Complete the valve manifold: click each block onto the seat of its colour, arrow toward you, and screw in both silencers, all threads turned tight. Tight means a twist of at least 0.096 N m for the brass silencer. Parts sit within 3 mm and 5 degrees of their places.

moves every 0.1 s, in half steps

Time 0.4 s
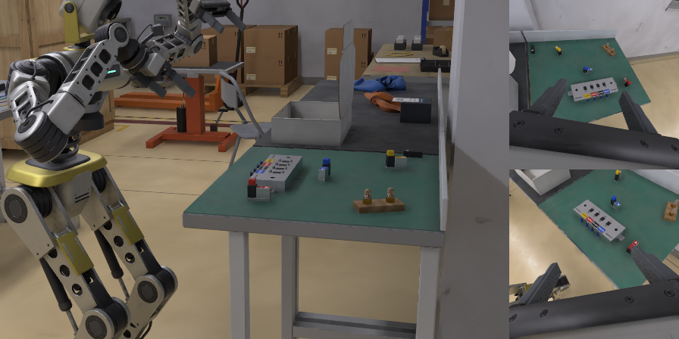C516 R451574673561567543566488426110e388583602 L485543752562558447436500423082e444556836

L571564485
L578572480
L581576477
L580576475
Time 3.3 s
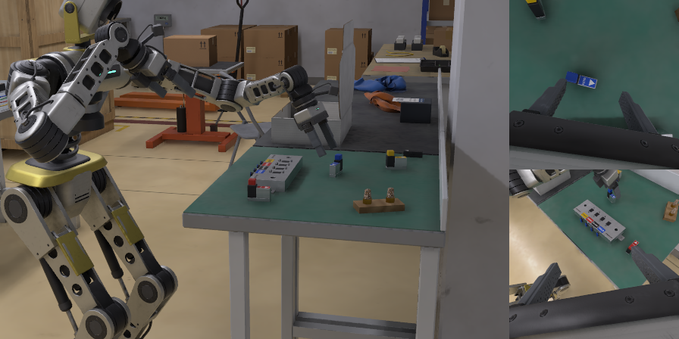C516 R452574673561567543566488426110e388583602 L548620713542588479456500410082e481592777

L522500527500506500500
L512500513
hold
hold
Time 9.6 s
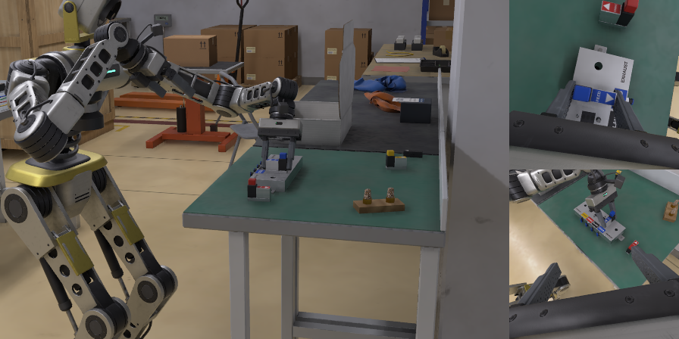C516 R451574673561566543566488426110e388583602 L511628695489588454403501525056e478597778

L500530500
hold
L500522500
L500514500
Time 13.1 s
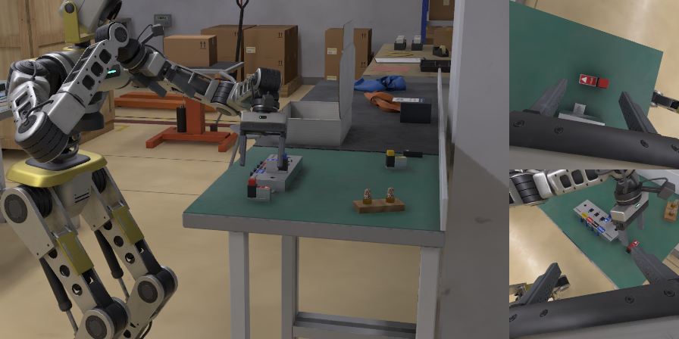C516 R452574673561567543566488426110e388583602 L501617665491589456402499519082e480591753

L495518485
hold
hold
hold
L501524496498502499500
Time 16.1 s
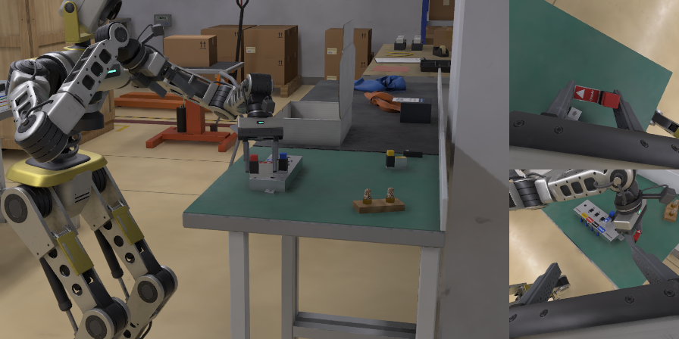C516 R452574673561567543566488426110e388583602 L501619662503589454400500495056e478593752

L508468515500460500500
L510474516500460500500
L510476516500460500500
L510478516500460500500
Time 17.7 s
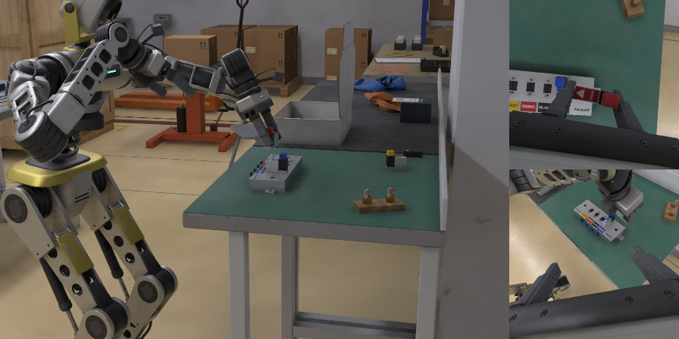C516 R452574673561567543566488426110e388583602 L510606682544589486468500405056e483583757

L509498529502460501500e509464508
L509498529500460500500e509458505
L508498531500460500500e508458507
L508498531500460500500e506458505
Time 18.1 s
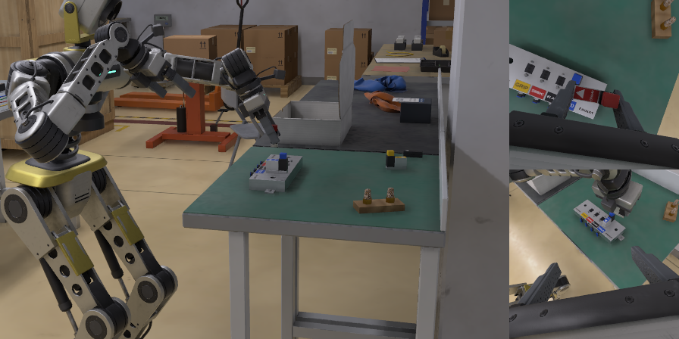C516 R452574673561567543566488426110e388583602 L512606688546589499497501400056e485575759

L506500529500460500500e504460501
L506500529500460500500e503462500
L506500529499460502500e503462500
L508500528499460502500e500462497
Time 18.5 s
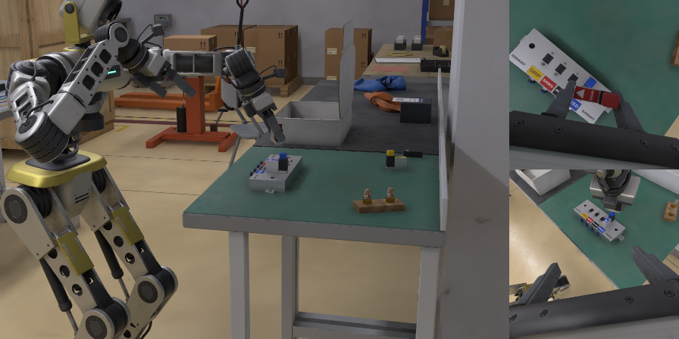C516 R452574673561567543566488426110e388583602 L513606694544589512527500404056e485566759

L506502529500460500500e500464494
L505502528500460500500e498464496
L505504528500460500500e497466497
L505504528500460500500e497470495
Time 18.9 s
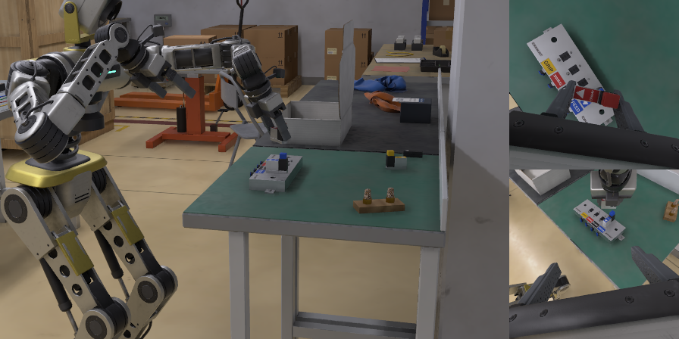C516 R452574673561567543566488426110e388583602 L515607700538589525554500416056e485559759

L503502527500462500500e497476497
L503506527500462500500e497478495
L503508527500460500500e497482495
L503510527500460500500e497484495
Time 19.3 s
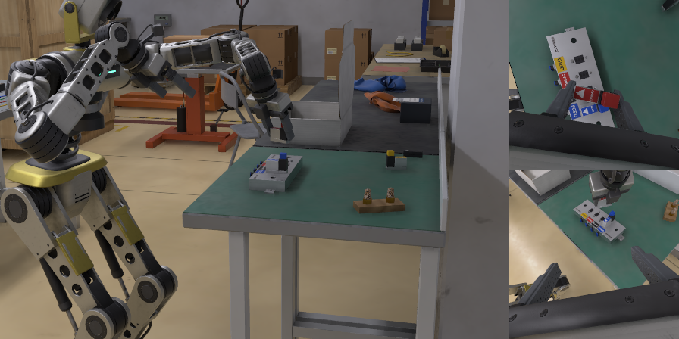C516 R452574673561567543566488426110e388583602 L515608706529589535576500435056e484554758

L505512528500460500500e498494499
L505516528500460500500
L503522530500462500500
L503528530500464500500
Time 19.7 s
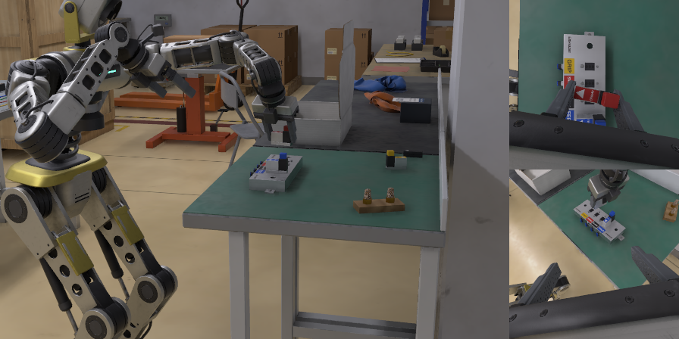C516 R452574673561567543566488426110e388583602 L516612712518589541592500460056e484555758

L505536525501470498500
L503540518500476500500
L501538511500484500500
L500530506
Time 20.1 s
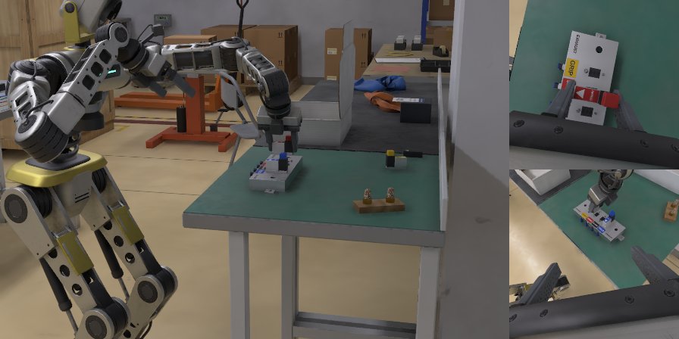C516 R452574673561567543566488426110e388583602 L517620716511589544597500475056e485560758

L500518500500498500500
hold
L500500500
hold
L500500500
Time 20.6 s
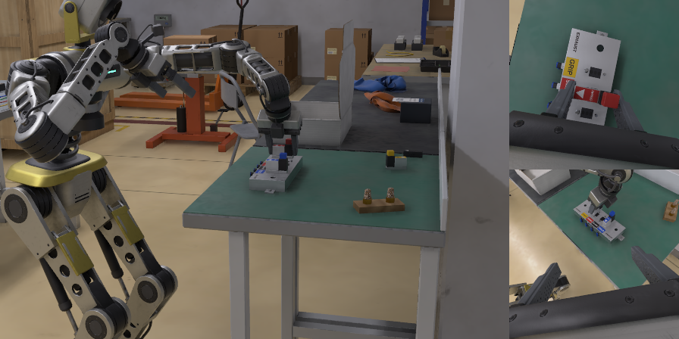C516 R452574673561567543566488426110e388583602 L517622716511589544597500475056e485561758

L499506502
L499512502
L499514502
L500514500
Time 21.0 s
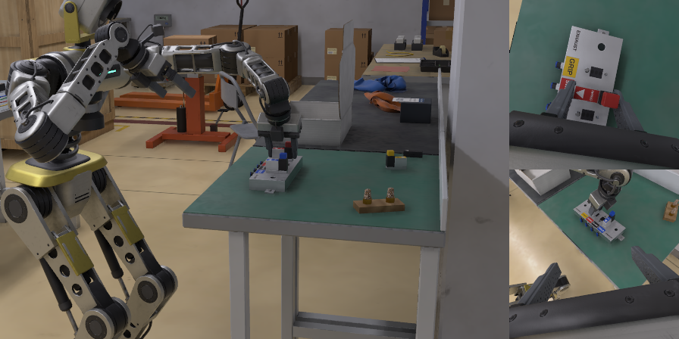C516 R452574673561567543566488426110e388583602 L517624716511589544597500475056e485562758

L500512500
L500510500
L500512500
L500516500
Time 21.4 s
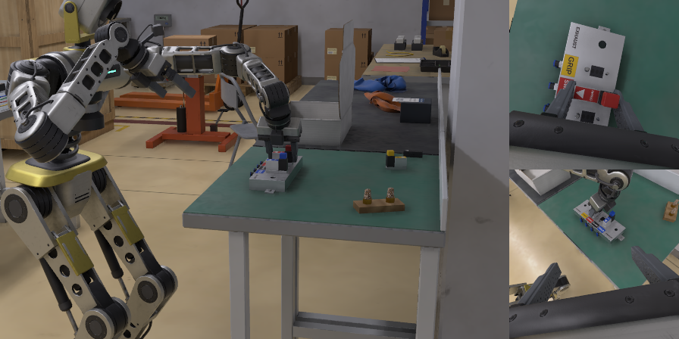C516 R452574673561567543566488426110e388583602 L517627716511589544597500475056e485563758

L500518500
L500522500
L500528500
L500530500
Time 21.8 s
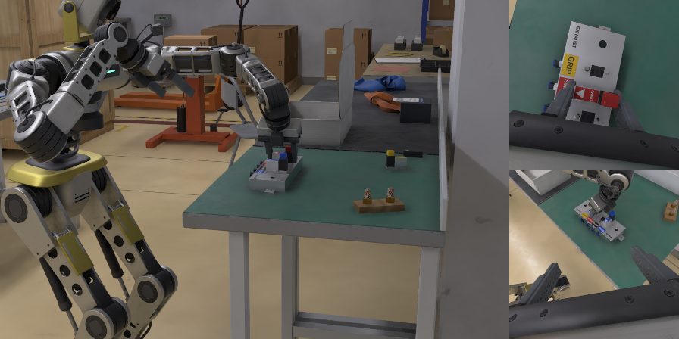C516 R451574673561566543566488426110e388583602 L517627716512589545597500475056e485564757

L500532500
L500530500
L500524500
L500514500
L500506500
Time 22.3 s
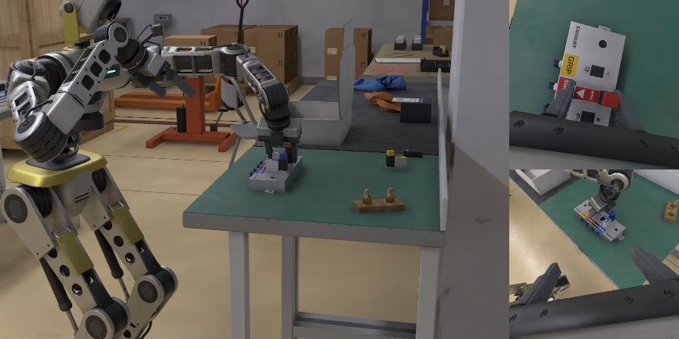C516 R451574673561567543566488426110e388583602 L517627716512589545597500475056e485564757

L500498500
L500496500
hold
hold
L500496500500500500510
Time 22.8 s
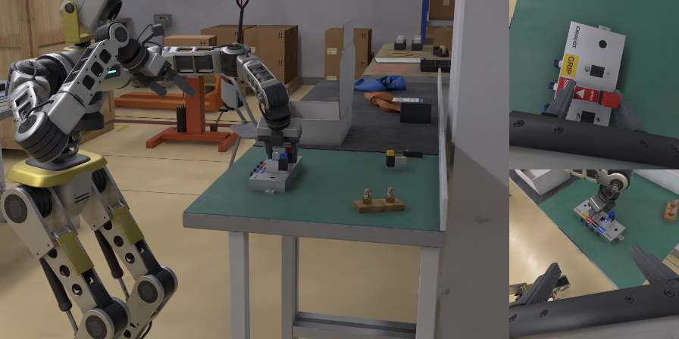C516 R452574673561567543566488426110e388583602 L517627716511589545597500475056e485564758

L500496500500500500508
hold
hold
R496502486500502500460 L500488500499502502500
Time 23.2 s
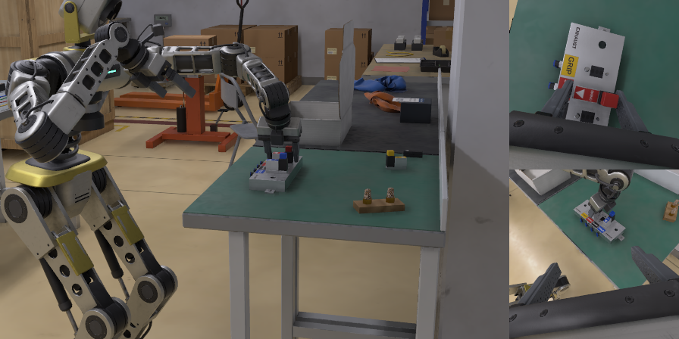C516 R452574673561567543566488426110e388583602 L517626716512589544597500475064e485563758

R488506463500504500460 L500462500500504500500
R479510439499512502460 L500438500500510500500
R473512421499524504466 L500428500500522500500e498454514
R472512420498532506500 L500432500500534500500e494442522
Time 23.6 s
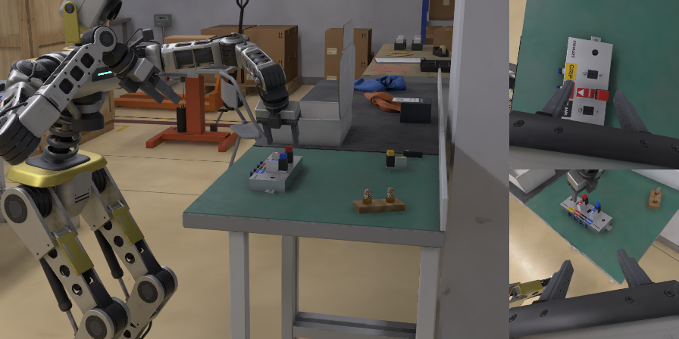C516 R447576659564568535556489418053e375583599 L517614716517589542593500464064e485557760

R475512428498536506500 L500444500501538498500e494448519
R479510439500538506500 L500456500501538498500
R482510445500538506500 L502462501503538500500
R481508449499538507500 L500462500502538501500
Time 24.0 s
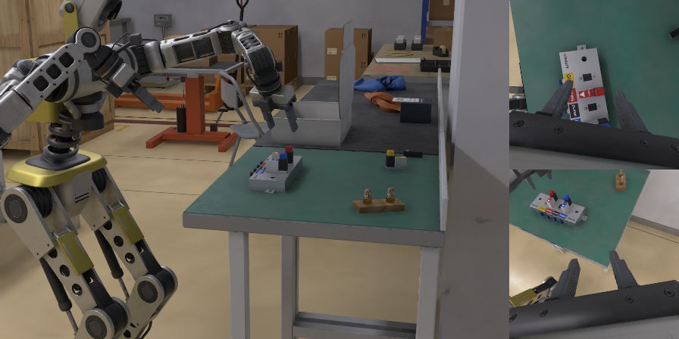C516 R442578646569571516532491406046e361580597 L517604716529588537579500439064e484548765

R480508450499538507500 L498462499500538500500
R481508452500538506500 L497462500501538498500
R481510452502538507500 L497462500501538498500
R478510452502538507500 L496464499500538500500
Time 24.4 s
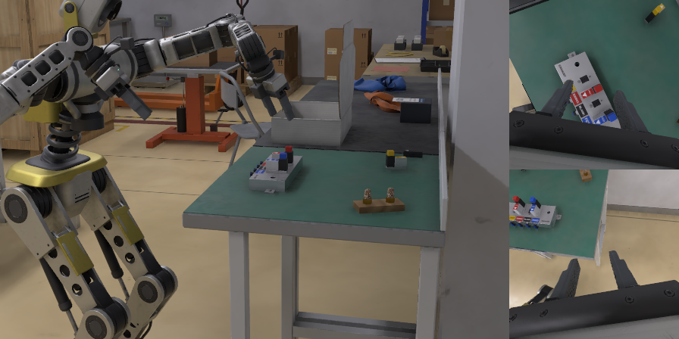C516 R438580636567574498505493400046e354576596 L516596716539588528559500419064e483544771

R475508452502538507500 L494464500500538500500
R475508452503538505500 L492464501501540498500
R477508453502538504500 L489464501501540498500
R476510455503538505500 L487466502500538500500
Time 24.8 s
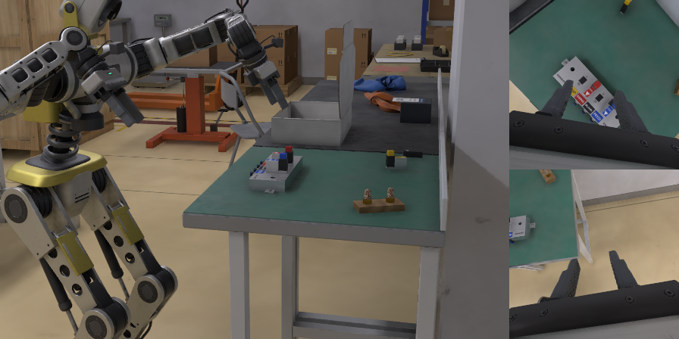C516 R432581626561577481477494403046e349573597 L514588716546587516532500405064e481541778

R474510454503538505500 L485468502500538500500
R471510454503538505500 L482472503500538500500
R473510455503538505500 L478474504498538499500
R473510455505538504500 L472478508498538499500e484494542
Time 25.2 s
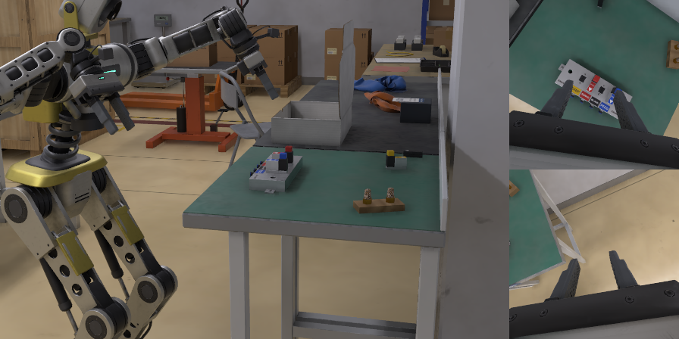C516 R426584616551580467451496413046e345571597 L510582717549587501504499400064e479540787

R472510457505538504500 L469484508501538498500
R469508457505538504500 L465490509501538498500
R470508458505538504500 L465496509500538500500
R470510458505538504500 L460502513500538500500
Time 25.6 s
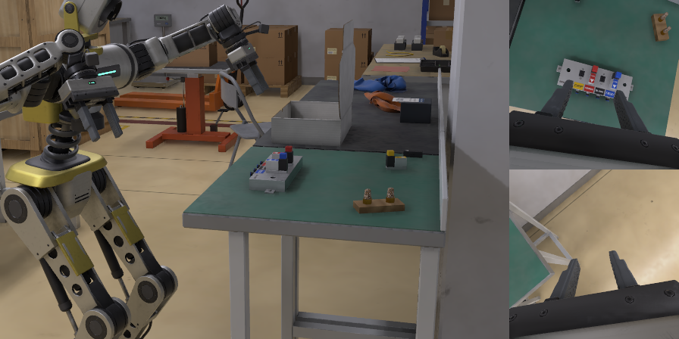C516 R420585607538582458429497430046e341569598 L503580719548587488476500403064e476540797

R469510460506538502500 L453504515500536500500
R467510458506538502500 L449512516500532500500
R467510458506538502500 L447526518500524500500
R464512456504538501500 L460536513500514500500
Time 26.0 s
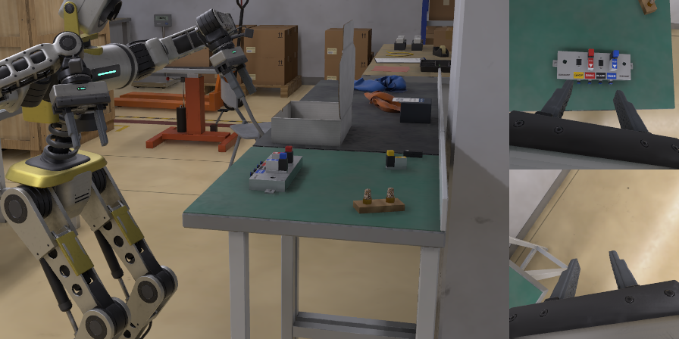C516 R413588598524585453412499453046e337567599 L492584723545586478456500410064e473545806

R458512450506536500500 L481538507
R455514445506532500500 L495530503
R454514444504528501500 L500516500
R457514449503520500500
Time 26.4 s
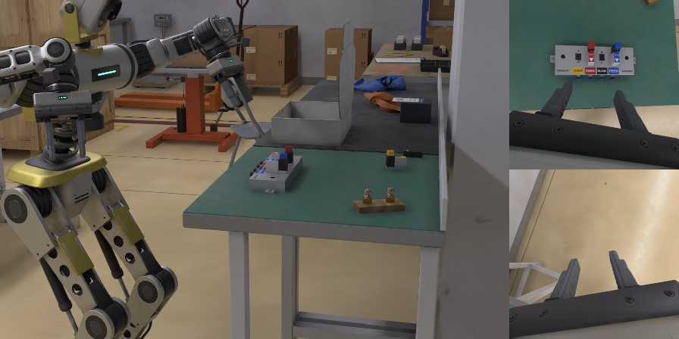C516 R403591587513586451403500474046e327558604 L490589724545586477455500411064e473547808

R463510457501510498500
R474506472
R489502488
hold
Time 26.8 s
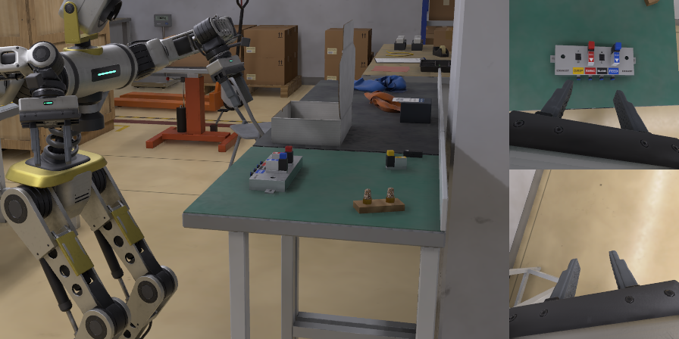C516 R399592582512586451403501477046e320551610 L490589724545587477455500411064e473547807

hold
hold
B500500502
B501500506
B503500513
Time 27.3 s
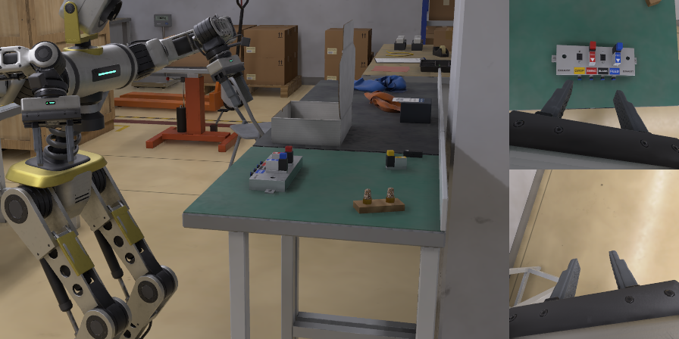C516 R401592582513586451403501475046e321551609 L491589725545586478456500410064e472547808

B504500521
B506500529
R502500501 L500500503 B507500535
B508500542
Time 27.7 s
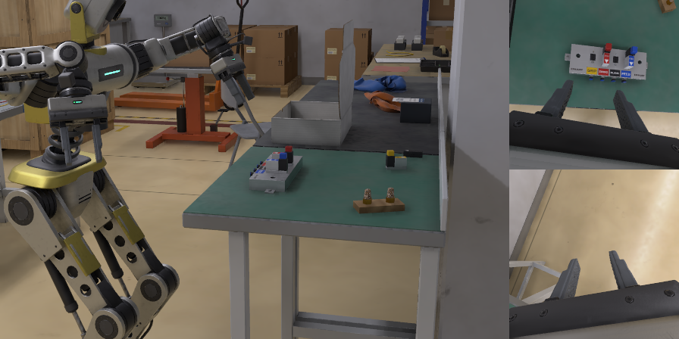C516 R413592583517586453405501468046e333551604 L492589733547586481463500407064e467547815

B509501548
B510501554
B511501559
R502500501 B513500565
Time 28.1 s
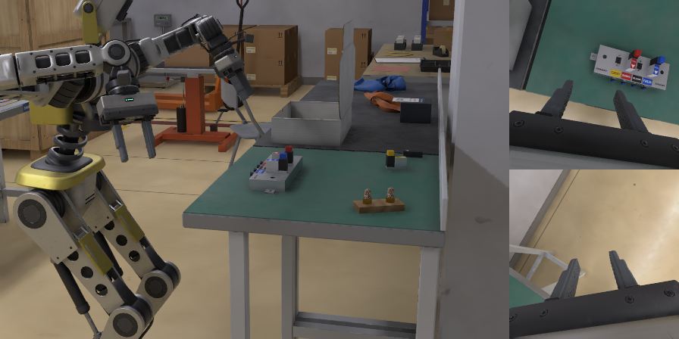C516 R443592591525586456413500452046e356551597 L494589752549586490481500402064e456547827

B514501569
R503500500 B514501573
L499500502 B514501577
L499500502 B515501580
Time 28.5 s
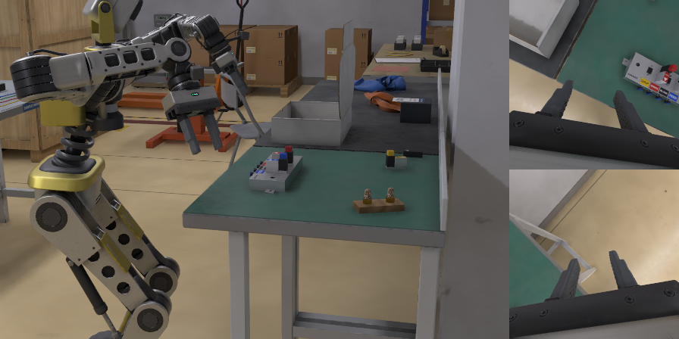C516 R477592607534587463425500433046e390552594 L490589775550586501503500400064e438547840

B516501582
B516501584
B516501585
B517502585
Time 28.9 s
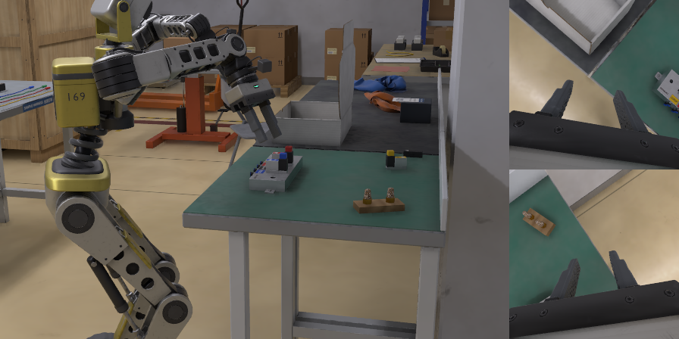C516 R510592634542587472444500417046e429552599 L481589800548586514528500404064e414547849

B517502585
B516501585
B515501583
B515501581
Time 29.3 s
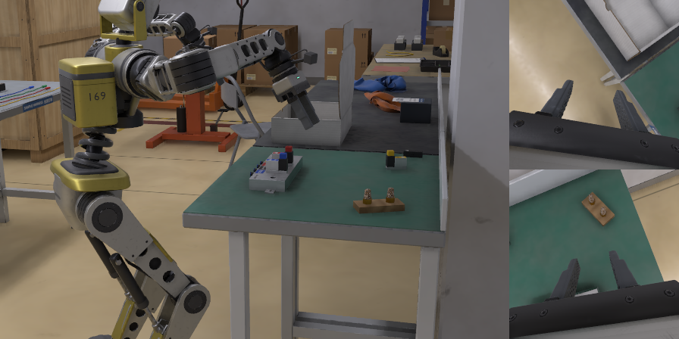C516 R535592668547587484467500406046e465552615 L465589822543586525551500414064e388547853

B515501578
B515501575
B514501571
B513501567
